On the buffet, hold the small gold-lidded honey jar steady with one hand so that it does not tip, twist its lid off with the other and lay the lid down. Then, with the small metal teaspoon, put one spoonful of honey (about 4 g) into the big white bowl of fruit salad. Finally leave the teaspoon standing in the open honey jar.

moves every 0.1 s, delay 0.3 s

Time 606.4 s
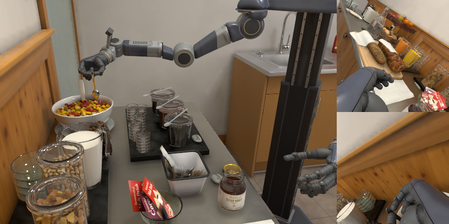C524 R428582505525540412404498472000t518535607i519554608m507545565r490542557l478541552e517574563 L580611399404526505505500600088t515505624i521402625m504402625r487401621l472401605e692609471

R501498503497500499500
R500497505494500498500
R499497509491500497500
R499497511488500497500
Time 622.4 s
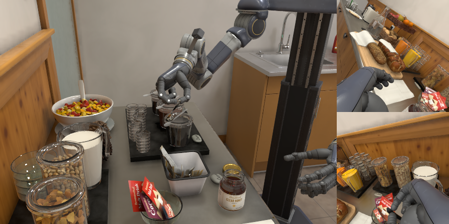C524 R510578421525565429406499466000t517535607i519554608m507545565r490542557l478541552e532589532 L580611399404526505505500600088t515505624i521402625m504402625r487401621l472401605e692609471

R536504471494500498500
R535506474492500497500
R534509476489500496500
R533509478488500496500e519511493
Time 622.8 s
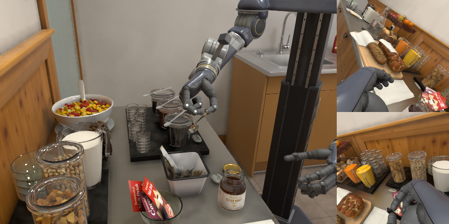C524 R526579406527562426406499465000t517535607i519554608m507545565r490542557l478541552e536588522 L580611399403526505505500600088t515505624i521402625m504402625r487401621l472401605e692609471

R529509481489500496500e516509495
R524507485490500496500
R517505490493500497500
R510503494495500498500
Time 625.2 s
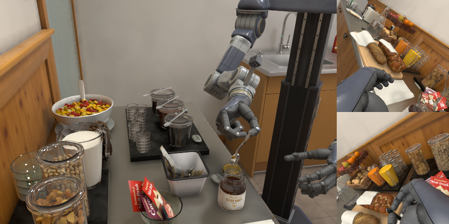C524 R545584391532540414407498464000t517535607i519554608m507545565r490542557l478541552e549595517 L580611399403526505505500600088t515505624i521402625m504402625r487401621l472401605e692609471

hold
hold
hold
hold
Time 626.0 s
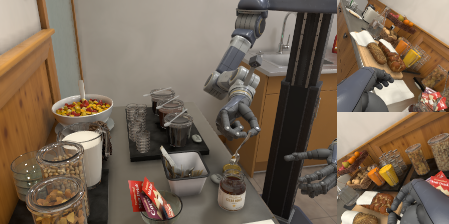C524 R545584391532540414407498464000t517535607i519554608m507545565r490542557l478541552e549595517 L580611399403526505505500600088t515505624i521402625m504402625r487401621l472401605e692609471

hold
hold
hold
hold
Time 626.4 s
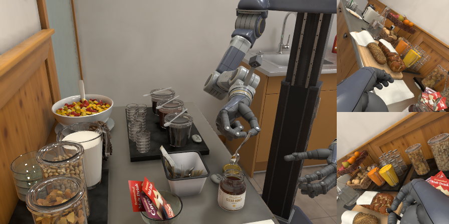C524 R545584391532540414407498464000t517535607i519554608m507545565r490542557l478541552e549595517 L580611399403526505505500600088t515505624i521402625m504402625r487401621l472401605e692609471

hold
hold
hold
hold
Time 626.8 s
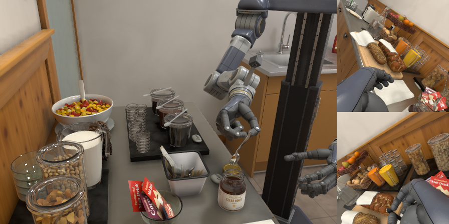C524 R545584391532540414407498464000t517535607i519554608m507545565r490542557l478541552e549595517 L580611399403526505505500600088t515505624i521402625m504402625r487401621l472401605e692609471

hold
hold
hold
hold
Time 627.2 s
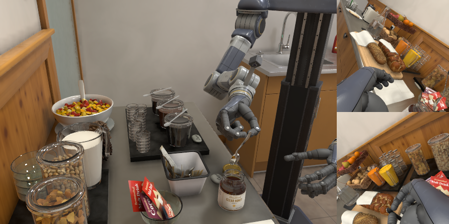C524 R545584391532540414407498464000t517535607i519554608m507545565r490542557l478541552e549595517 L580611399403526505505500600088t515505624i521402625m504402625r487401621l472401605e692609471

hold
hold
hold
hold
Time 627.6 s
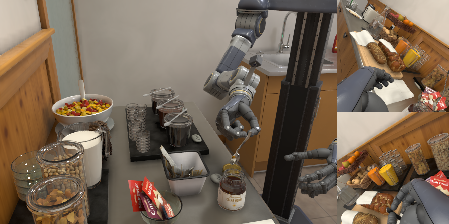C524 R545584391532540414407498464000t517535607i519554608m507545565r490542557l478541552e549595517 L580611399403526505505500600088t515505624i521402625m504402625r487401621l472401605e692609471

hold
hold
hold
hold
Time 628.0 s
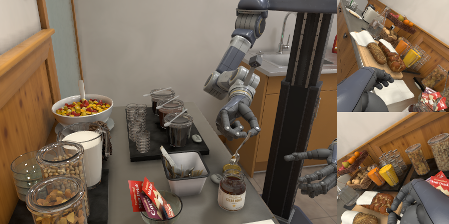C524 R545584391532540414407498464000t517535607i519554608m507545565r490542557l478541552e549595517 L580611399403526505505500600088t515505624i521402625m504402625r487401621l472401605e692609471

hold
hold
hold
hold
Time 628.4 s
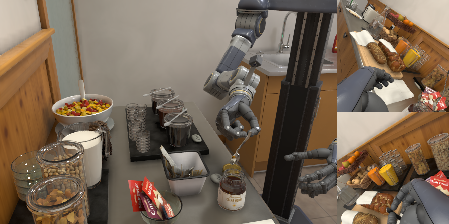C524 R545584391532540414407498464000t517535607i519554608m507545565r490542557l478541552e549595517 L580611399403526505505500600088t515505624i521402625m504402625r487401621l472401605e692609471

hold
hold
hold
hold
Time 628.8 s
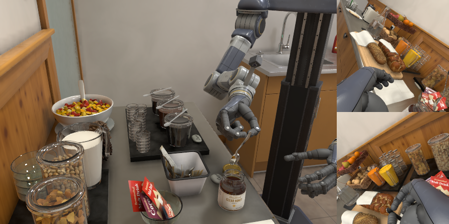C524 R545584391532540414407498464000t517535607i519554608m507545565r490542557l478541552e549595517 L580611399403526505505500600088t515505624i521402625m504402625r487401621l472401605e692609471

hold
hold
hold
hold
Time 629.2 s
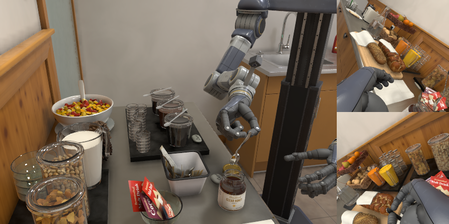C524 R545584391532540414407498464000t517535607i519554608m507545565r490542557l478541552e549595517 L580611399403526505505500600088t515505624i521402625m504402625r487401621l472401605e692609471

hold
hold
hold
hold
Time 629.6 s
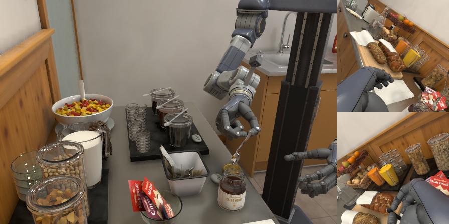C524 R545584391532540414407498464000t517535607i519554608m507545565r490542557l478541552e549595517 L580611399403526505505500600088t515505624i521402625m504402625r487401621l472401605e692609471

hold
R500504502498500500500
R499509504496500499500
R498516506494500498500
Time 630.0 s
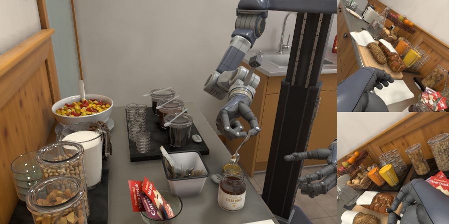C524 R545584391532540414407498464000t517535607i519554608m507545565r490542557l478541552e549595517 L580611399403526505505500600088t515505624i521402625m504402625r487401621l472401605e692609471

R498521507492500497500
R497524508491501497500t501504498
R498522508492500498500
R498521508494500498500
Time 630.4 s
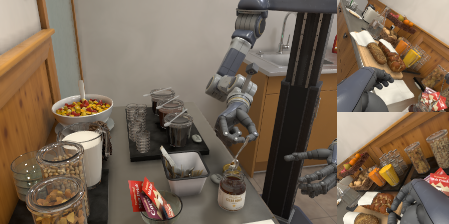C524 R545590392533531411407498465000t517535607i519554608m507545565r490542557l478541552e552600522 L580611399403526505505500600088t515505624i521402625m504402625r487401621l472401605e692609471

R497519508495500498500
R498517508496500499500
R498515506
R498512505499500499500
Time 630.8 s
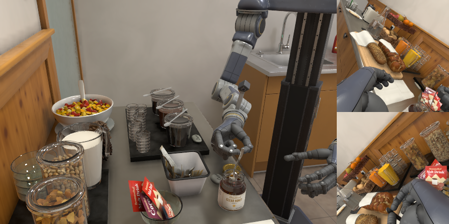C524 R544599395534521408406497465000t517535607i519554608m507545565r490542557l478541552e559606528 L580611399403526505505500600088t515505624i521402625m504402625r487401621l472401605e692609471

R498511504
R498510504
R499509504
R500506503
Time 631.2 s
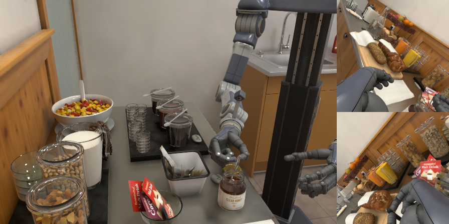C524 R543605397534519408406497465000t517535607i519554608m507545565r490542557l478541552e562608530 L580611399403526505505500600088t515505624i521402625m504402625r487401621l472401605e692609471

R500504502
hold
hold
hold
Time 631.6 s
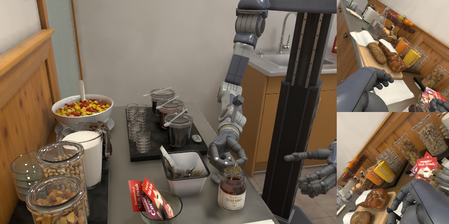C524 R543609398534519408406497465000t517535607i519554608m507545565r490542557l478541552e564609531 L580611399403526505505500600088t515505624i521402625m504402625r487401621l472401605e692609471

hold
R499499502
R498499502
R498499502
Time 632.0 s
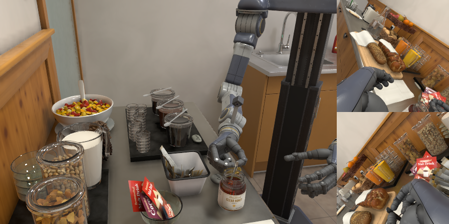C524 R543609398534519408406497465000t517535607i519554608m507545565r490542557l478541552e564609531 L580611399403526505505500600088t515505624i521402625m504402625r487401621l472401605e692609471

hold
hold
hold
Rt500503499i500497499
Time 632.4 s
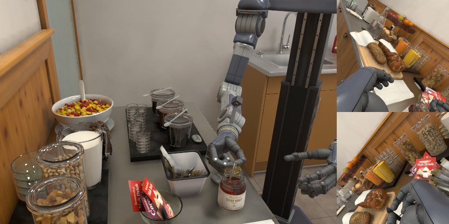C524 R542609398534519408406497465000t517535607i519554608m507545565r490542557l478541552e564609531 L580611399403526505505500600088t515505624i521402625m504402625r487401621l472401605e692609471

Rt500501500i500499500
Rt500499500i500501500
Rt500497500i500503500
Rt500495501i499504500
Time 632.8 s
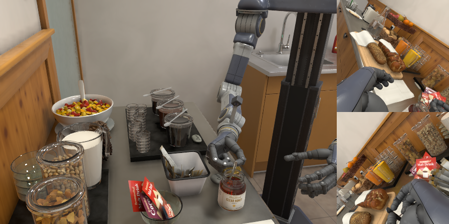C524 R542609398534519408406497465000t517535607i519554608m507545565r490542557l478541552e564609531 L580611399403526505505500600088t515505624i521402625m504402625r487401621l472401605e692609471

Rt500492501i499511500m500499503r500500502l500499502
Rt500492499i499512499m500499505
Rt500495499i499509500m499499507r500499506l501499505
Rm499500506r500499504l500500503
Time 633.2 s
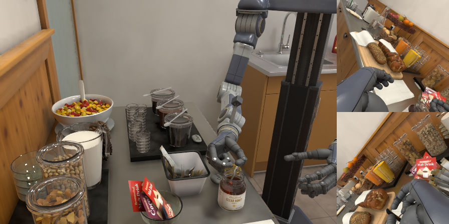C524 R542609398534519408406497465007t517530608i518560608m507545565r490542558l478541552e564609531 L580611399403526505505500600088t515505624i521402625m504402625r487401621l472401605e692609471

Rr500500504l500500503
R500498502t499494500i499506500m500500502r500500502
R499497505r500500502l500500502e495499503
R497496509m500500501r500500502e492500507
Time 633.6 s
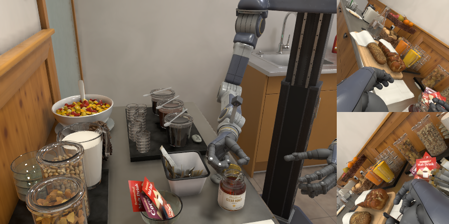C524 R542609398534519408406497465016t517525607i517569608m506544573r490541563l478540557e564609531 L580611399403526505505500600088t515505624i521402625m504402625r487401621l472401605e692609471

R494494514e491501511
R494489518t499495501i499505500r500499501l501499501e489501515
R496482520t499493504i499508505e487500516
R499474519t499494504e487499514
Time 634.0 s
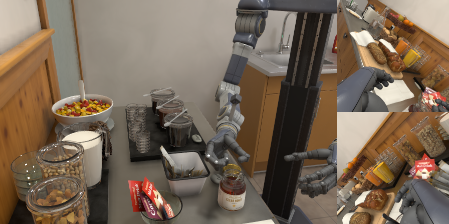C524 R541607401534519408406497465024t516520607i516574608m506544574r490541565l478540559e561609534 L580611399403526505505500600088t515505624i521402625m504402625r487401621l472401605e692609471

R502466518t499496503e487498511
R503461518t500498502e487497508
R504460518e488496506
R504464516e490496503
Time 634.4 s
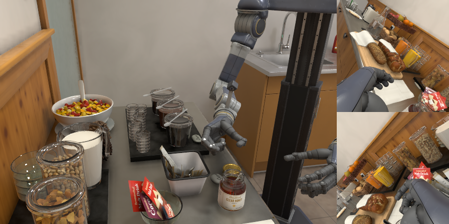C524 R540597410534519408406497465035t515513611i515582613m506544574r490540566l479539559e556609541 L580611399403526505505500600088t515505624i521402625m504402625r487401621l472401605e692609471

R503474512e492497501
R501483508
R501491504
hold
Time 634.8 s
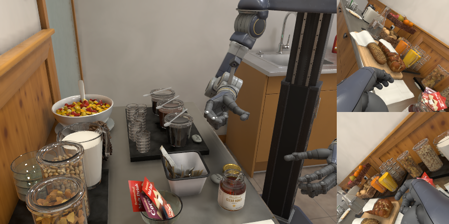C524 R542582416534520408406497465036t515512612i515582613m506544574r490540566l479539559e552608543 L580611399403526505505500600088t515505624i521402625m504402625r487401621l472401605e692609471

hold
R500500501
hold
hold
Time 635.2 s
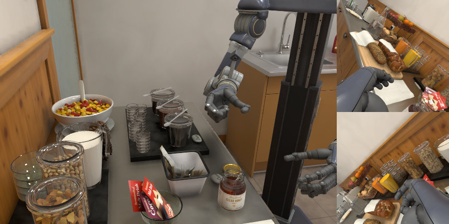C524 R542580417534519408406497465036t515512612i515582613m506544574r490540566l479539559e552608543 L580611399403526505505500600088t515505624i521402625m504402625r487401621l472401605e692609471

R500501501
hold
hold
hold
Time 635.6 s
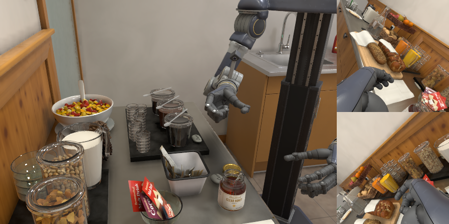C524 R542580417534519408406497465036t515512612i515582613m506544574r490540566l479539559e552608543 L580611399403526505505500600088t515505624i521402625m504402625r487401621l472401605e692609471

hold
hold
hold
hold
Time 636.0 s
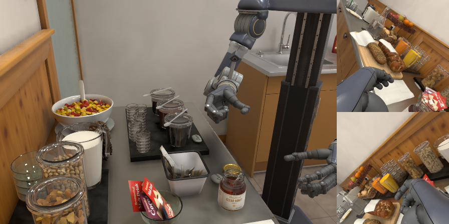C524 R542580417534519408406497465036t515512612i515582613m506544574r490540566l479539559e552608543 L580611399403526505505500600088t515505624i521402625m504402625r487401621l472401605e692609471

hold
hold
hold
hold
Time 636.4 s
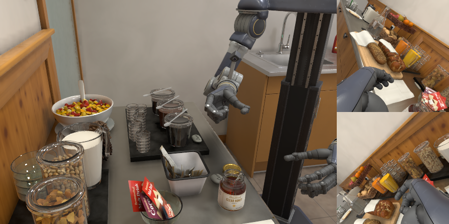C524 R542580417534519408406497465036t515512612i515582613m506544574r490540566l479539559e552608543 L580611399403526505505500600088t515505624i521402625m504402625r487401621l472401605e692609471

hold
hold
hold
hold
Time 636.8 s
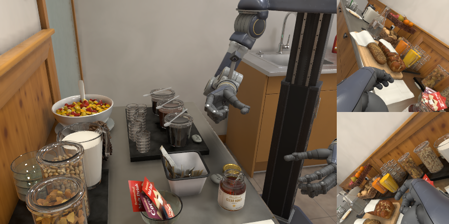C524 R542580417534519408406497465036t515512612i515582613m506544574r490540566l479539559e552608543 L580611399403526505505500600088t515505624i521402625m504402625r487401621l472401605e692609471

hold
hold
hold
hold
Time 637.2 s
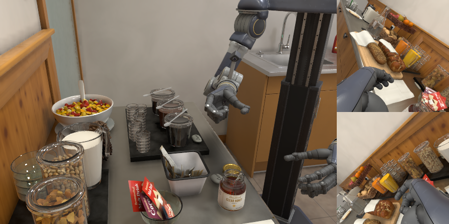C524 R542580417534519408406497465036t515512612i515582613m506544574r490540566l479539559e552608543 L580611399403526505505500600088t515505624i521402625m504402625r487401621l472401605e692609471

hold
hold
hold
hold
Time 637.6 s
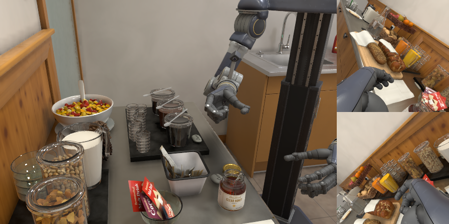C524 R542580417534519408406497465036t515512612i515582613m506544574r490540566l479539559e552608543 L580611399403526505505500600088t515505624i521402625m504402625r487401621l472401605e692609471

hold
hold
hold
hold
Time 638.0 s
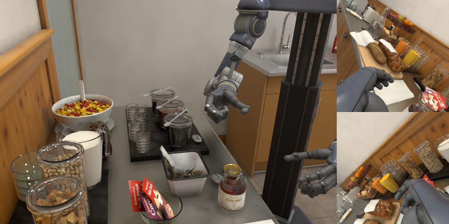C524 R542580417534519408406497465036t515512612i515582613m506544574r490540566l479539559e552608543 L580611399403526505505500600088t515505624i521402625m504402625r487401621l472401605e692609471

hold
hold
hold
hold
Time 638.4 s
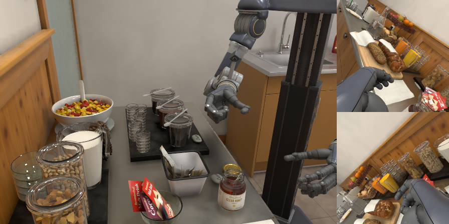C524 R542580417534519408406497465036t515512612i515582613m506544574r490540566l479539559e552608543 L580611399403526505505500600088t515505624i521402625m504402625r487401621l472401605e692609471

hold
hold
hold
hold
